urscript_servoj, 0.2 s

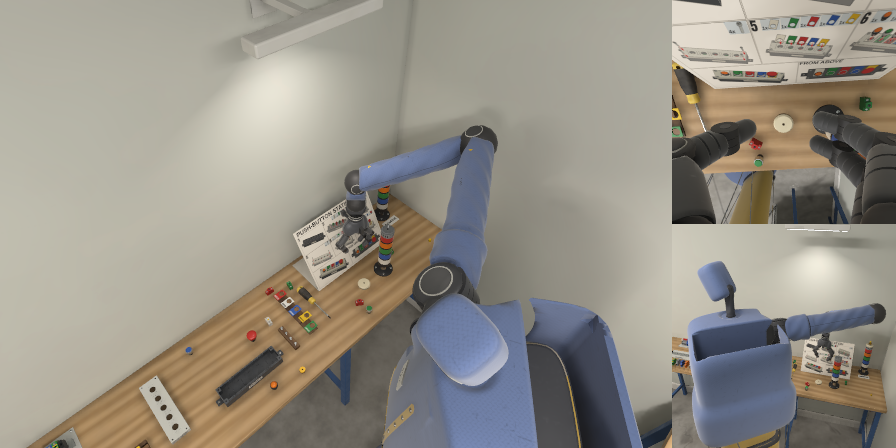R joints 59 104 -84 114 -64 -4 -126, 374 -749 1005, 1 0 -100, -69 -72 0, 62, tips 0 -43 169, 15 42 170, -15 42 171. Torso joints 896. Base. Camera 220 346 2386, 14 -65 -75, -98 -19 -1
servoj([1.0244, 1.8092, -1.4729, 1.9967, -1.1168, -0.0728, -2.1950])
rq_move(151)
set_thumb([0.000, -0.043, 0.169])
set_index([0.015, 0.042, 0.170])
set_middle([-0.015, 0.042, 0.171])
set_torso([0.896])
set_base([0.000, 0.000, 0.0000])

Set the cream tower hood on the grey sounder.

servoj([0.9942, 1.7839, -1.5277, 2.0370, -1.0407, -0.1327, -1.9944])
set_thumb([0.000, -0.042, 0.169])
set_index([0.015, 0.041, 0.170])
set_middle([-0.015, 0.041, 0.170])
set_base([0.000, 0.000, 0.0001])
